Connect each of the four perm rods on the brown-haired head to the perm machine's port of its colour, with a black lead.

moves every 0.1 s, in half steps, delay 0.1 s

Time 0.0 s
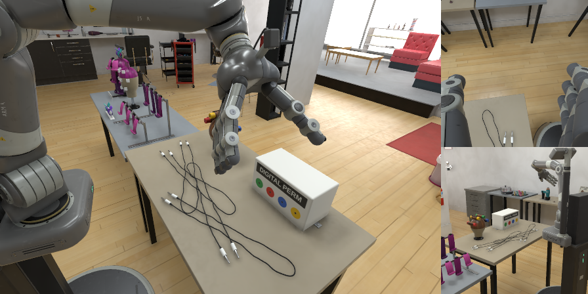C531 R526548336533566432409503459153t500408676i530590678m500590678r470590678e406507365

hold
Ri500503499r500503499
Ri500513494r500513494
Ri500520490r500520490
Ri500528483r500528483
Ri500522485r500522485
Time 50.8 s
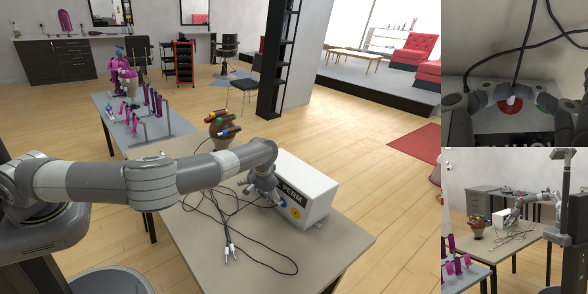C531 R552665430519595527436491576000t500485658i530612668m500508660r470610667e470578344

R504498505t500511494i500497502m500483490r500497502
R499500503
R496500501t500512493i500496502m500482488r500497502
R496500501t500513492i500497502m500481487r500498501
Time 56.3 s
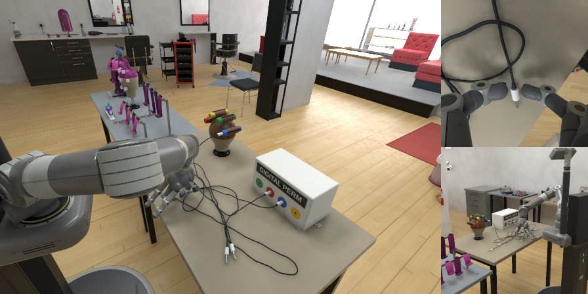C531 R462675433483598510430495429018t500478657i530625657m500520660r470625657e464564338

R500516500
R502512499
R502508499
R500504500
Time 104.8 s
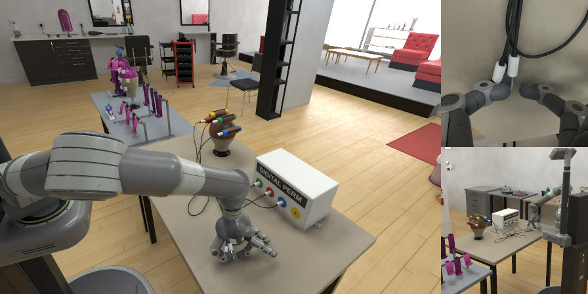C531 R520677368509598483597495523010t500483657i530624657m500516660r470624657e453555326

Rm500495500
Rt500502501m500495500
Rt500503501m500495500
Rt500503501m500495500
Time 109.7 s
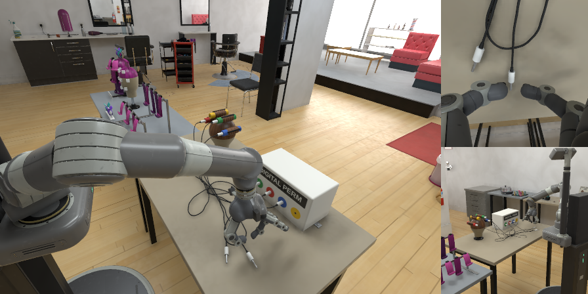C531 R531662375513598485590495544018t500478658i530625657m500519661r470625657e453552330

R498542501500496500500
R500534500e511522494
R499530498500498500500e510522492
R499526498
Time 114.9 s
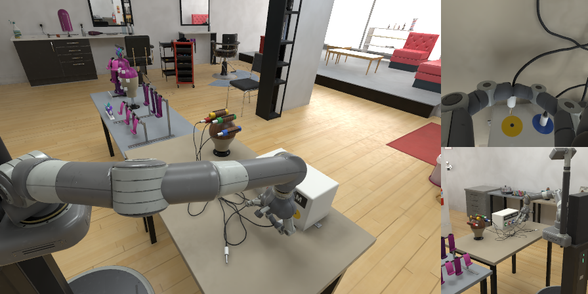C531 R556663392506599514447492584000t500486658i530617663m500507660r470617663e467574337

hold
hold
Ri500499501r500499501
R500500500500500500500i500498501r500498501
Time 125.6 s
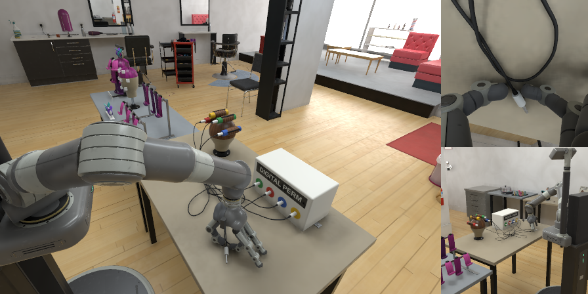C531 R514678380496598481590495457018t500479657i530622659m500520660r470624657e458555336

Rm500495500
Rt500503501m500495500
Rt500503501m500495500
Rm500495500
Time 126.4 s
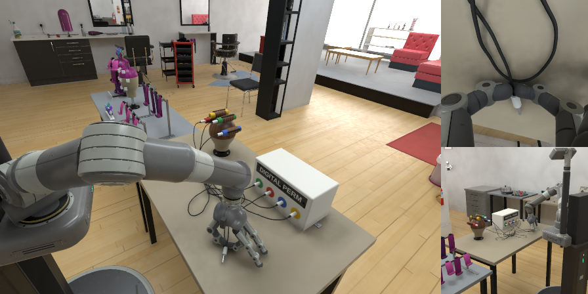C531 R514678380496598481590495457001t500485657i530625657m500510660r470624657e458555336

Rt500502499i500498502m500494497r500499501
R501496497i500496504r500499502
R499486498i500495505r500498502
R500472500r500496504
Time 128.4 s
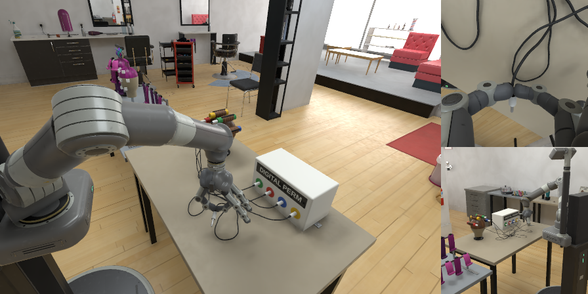C531 R502656403504599489598494484000t500486658i530614666m500508660r470614666e450541339

R462468574516454484500i500501499e479484488
R462468574513452483500i500501499r500502498e480486490
R463470572511452482500i500502498
R465470569511452482500r500502499
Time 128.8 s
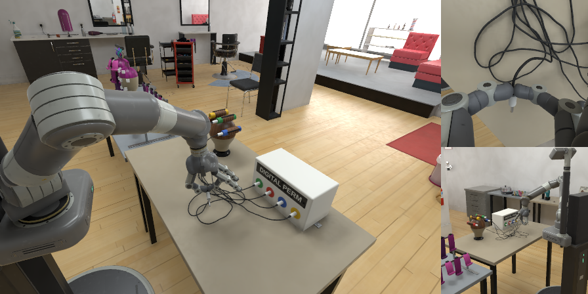C531 R494648420518598503596482519000t500486658i530615665m500508660r470615665e445536337

R465470569508452480500
R465472569504452480500e494488513
R465472571500452481500e501490521
R466472573498452482500e501488527
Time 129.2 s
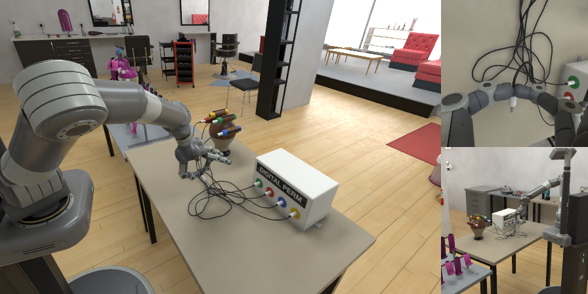C531 R486642436529594517579466551000t500486658i530616663m500508660r470617663e442533339

R464472574494452483500i500501500r500501499e502486537
R463470576492452484500e506488542
R465470578489452487500e508492548
R465472578486452490500e513496555
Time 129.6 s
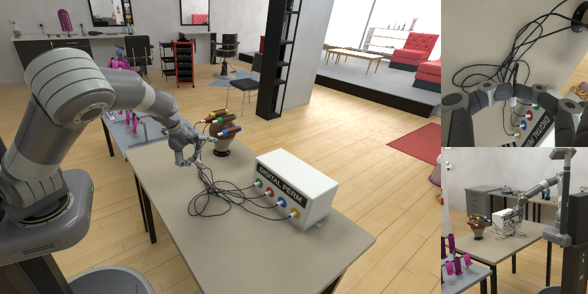C531 R478635453534591525550460577000t500486658i530618663m500508660r470617663e443530347

R469474581485452493500e516500560
R469474583483452493500e519504567
R472476586482450496500e521510573
R474476591482450498500e523516579
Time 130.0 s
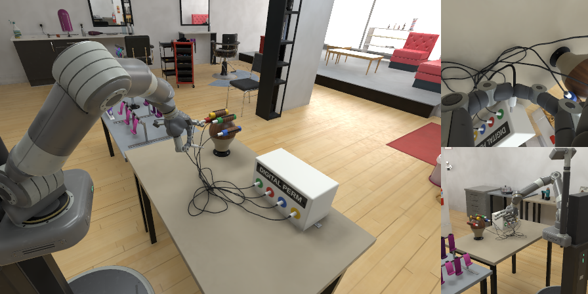C531 R472630468531591526520467592000t500486658i530617663m500508660r470618663e446530361

R478478596484452497500e523522585
R481480600484452497500e519526593
R487486604486452496500e516530596
R496488605489454498500e512536597
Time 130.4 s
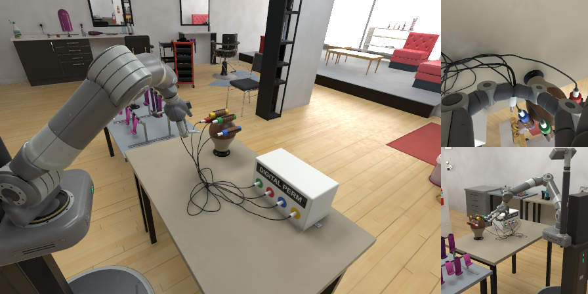C531 R466625491523595523479482596000t500486658i530617663m500508660r470618663e451534380

R513494599492458494500e508540590
R527498590495464493500e507540580
R535504566499478496500
R536506543501492497500
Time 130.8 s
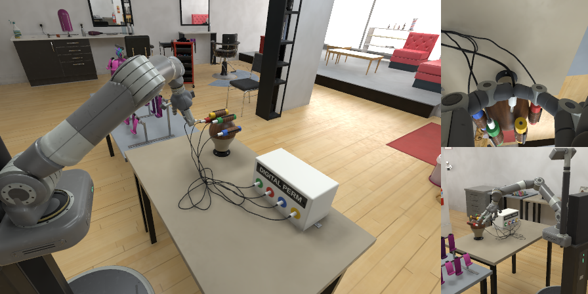C531 R468623513519596522449491585000t500486658i530617663m500508660r470618663e452543401

R524504519
hold
Rr500499501
Ri500499500r500498501
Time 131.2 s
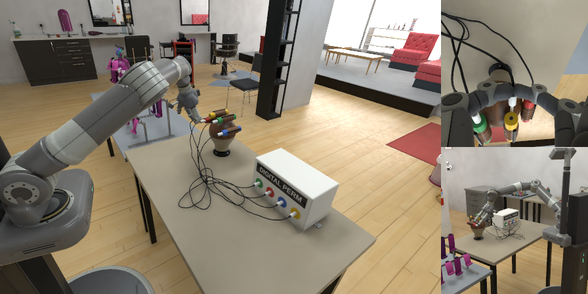C531 R473624519519596522446491584000t500486658i530617663m500508660r470618663e453546406

Ri500498501r500497502
R502498499i500498501
R510496503500498500500i500498501r500498501
R518494509r500498501
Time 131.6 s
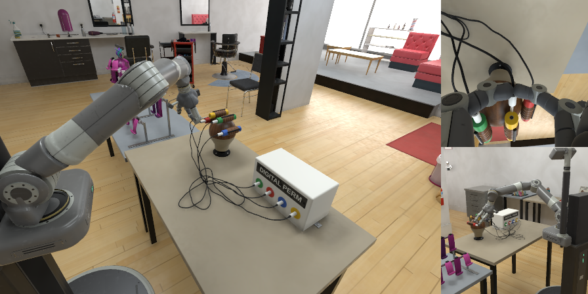C531 R473624519519595523446491583000t500486658i530615664m500508660r470615664e453546406

R518498511498498501500
R513500508
R510500505
R508498506
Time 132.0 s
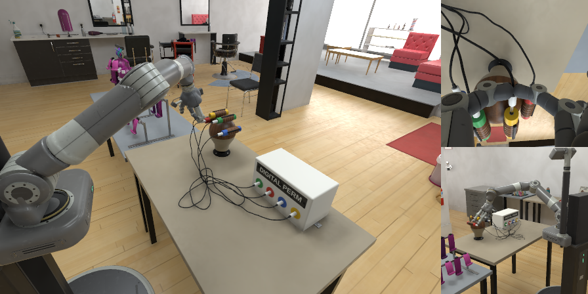C531 R476624521519596522444492583000t500486658i530614665m500508660r470613665e453548408

R508500506
R508500506
R510500505
R509498507
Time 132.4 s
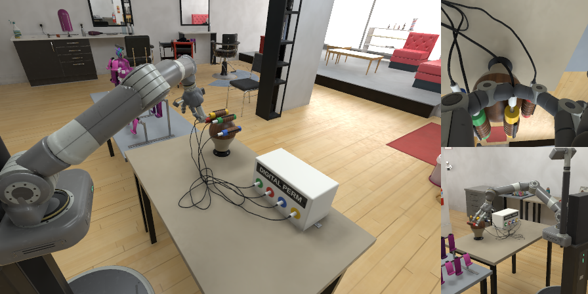C531 R479624523519596522444492583000t500486658i530614665m500508660r470613665e453549409

R506500504
R503500501
hold
hold
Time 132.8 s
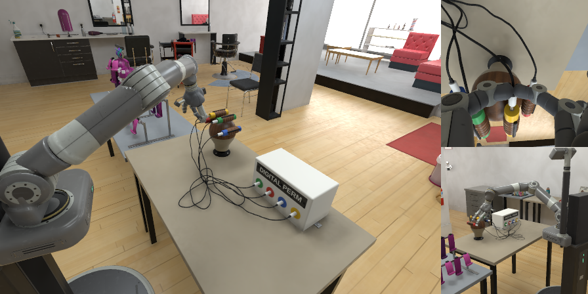C531 R480623523519596522444492583000t500486658i530614665m500508660r470613665e453549411

R503500503
R508498504
R508498506
R510500505i500500501m500494497r500500501
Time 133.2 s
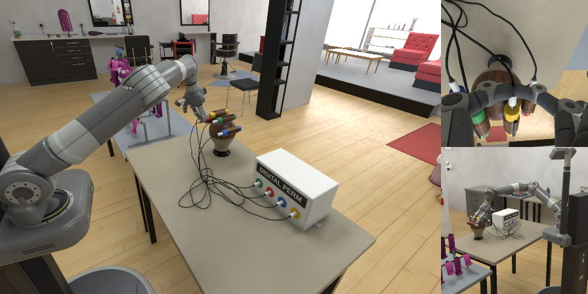C531 R480623524519596522444492583000t500486658i530614665m500508660r470613665e453550411

R510500505t500503498i500499501m500493497r500499501
R511500507t500504498m500493496
R509500507m500492496
R511500507t500505497m500491495
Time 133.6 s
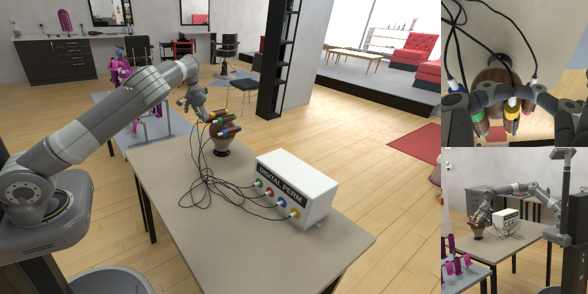C531 R482623525519596522444492583000t500486658i530613666m500508660r470612666e453550412

R515498507t500506497
R515498507m500490494
Ri500499501m500489494r500499501
Rt500507496m500488493
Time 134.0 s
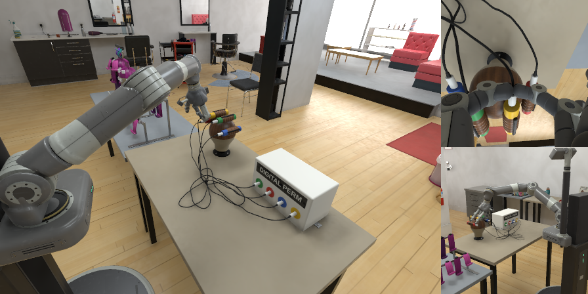C531 R483623526518596522444492583000t500486658i530613666m500508660r470612666e452551413

R508498504
Rt500508495i500498501m500487492r500498501
hold
R513500506t500509495i500498502m500486491r500498501
R515500507
R516498509t500510494i500497502m500484490r500498501
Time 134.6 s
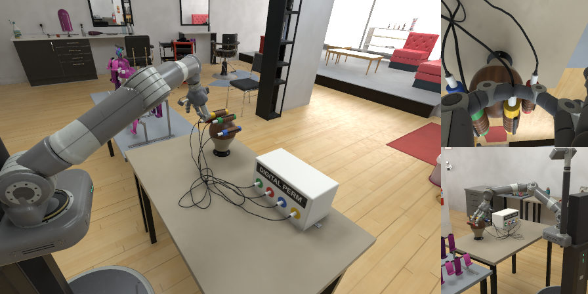C531 R483623526519596522445492583000t500486658i530611668m500508660r470610668e452552414

R515498507i500499500r500498502
R515498507t500511494m500483489r500497502e504512505
Ri500498501m500482488
hold
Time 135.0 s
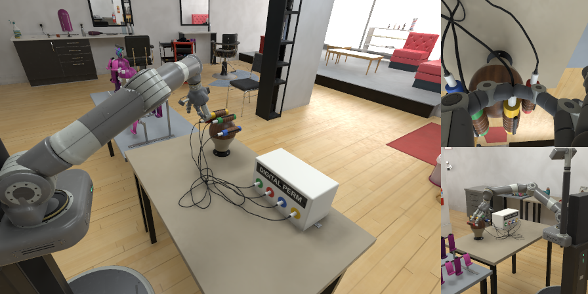C531 R484623527518596522445492583000t500486658i530609669m500507660r470607670e453553415

Rt500512493i500496502m500481487r500498501
R513498506
R508498504t500513492i500497502m500480486r500498501
R503498501
R501498497t500514492i500498502m500478485r500497502
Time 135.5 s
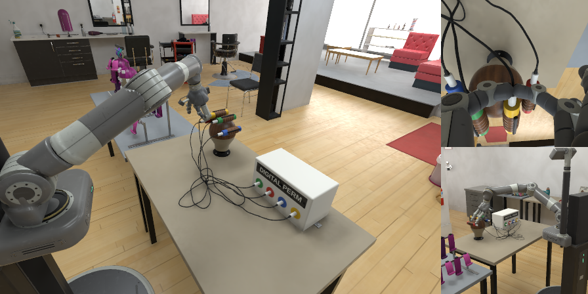C531 R484624526519596522445492583000t500486658i530604671m500507660r470605671e453553414

R499498498
R499498498t500515491i500497501m500477484r500497502
Rt500515490i500498501m500476482r500497502
Rt500513492i500496502m500480486r500495502
Rt500509495i500493503m500484491r500494503
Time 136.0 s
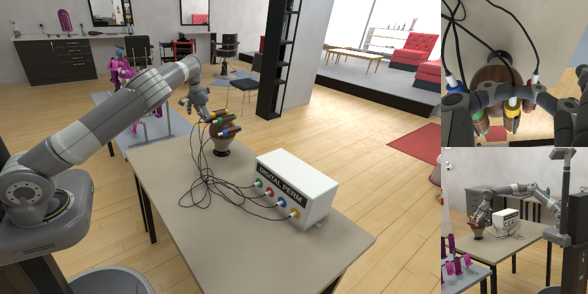C531 R484623526519596522444492583000t500487658i530601673m500508660r470601673e453552414

Ri500495502m500485491
Ri500496502r500496501
Rt500507495i500502499m500488492r500501499
Rt500501498i500514493m500497496r500514493
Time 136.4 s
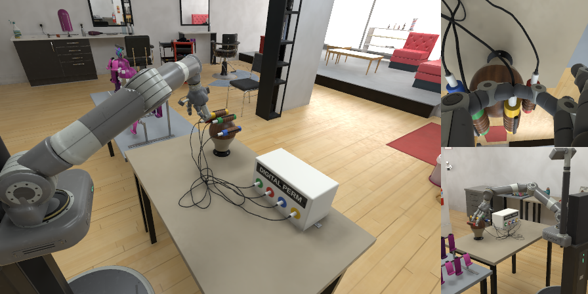C531 R484623526519596522444492583000t500487658i530596676m500507661r470595676e453552414

Rt500494500i500517491m500508499r500522488
Rt500492501i500520487m500512500r500521486
Rt500491500i500514490m500513500r500517487
Rt500495500i500511491m500507501r500511491
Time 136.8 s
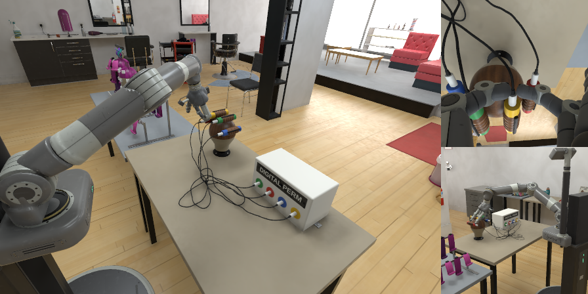C531 R484623526519596522444492583011t500482658i530614666m500515660r470616664e453552414

Ri500508493
hold
Ri500505496
R503500501
hold
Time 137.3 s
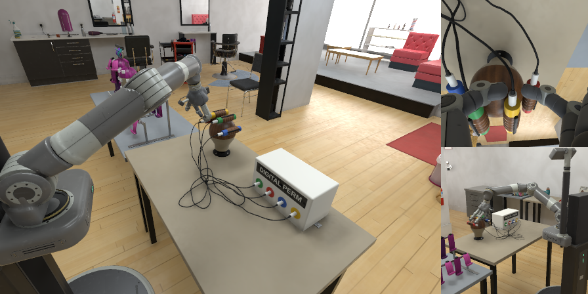C531 R484623526519596522444492583019t500478658i530621660m500520660r470625657e453552414

Ri500501499
hold
hold
R491482493t500492500m500508500
R481462481t500485502m500517503
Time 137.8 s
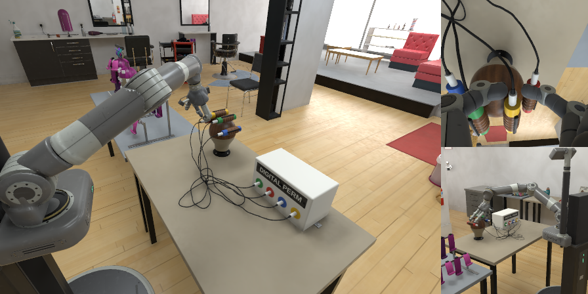C531 R484623526519596522444492583019t500478658i530625657m500520660r470625657e453552414

R467448467501500497500t500482508m500519509
R458448453502500493500t500486508m500514508
R454448442503500490500e484440429
R454448433502500489500e478440423
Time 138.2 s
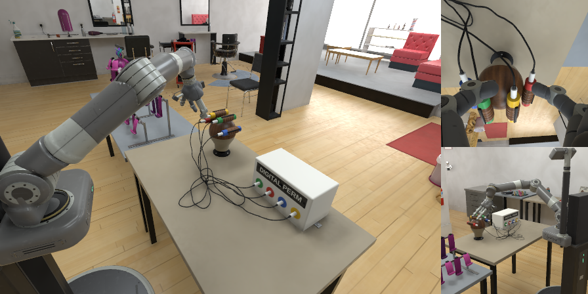C531 R479615521520595523444492583050t500464662i530625657m500537666r470625657e450543406

R456450428502500487500e466438427
R456454428497500486500e458438432
R459458431496502489500
R464462438497502492500t500500499
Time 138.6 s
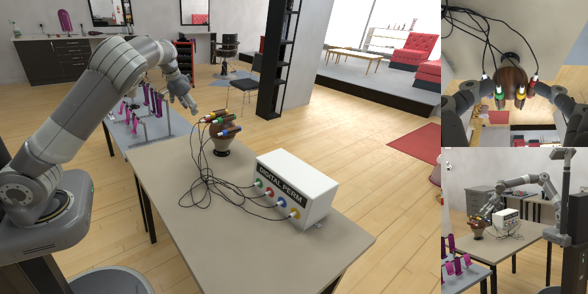C531 R468603504531592525443497582059t500458667i530625657m500540669r470625657e443529389

R473470452t500499500
R477478465497500499500
R488488483
hold
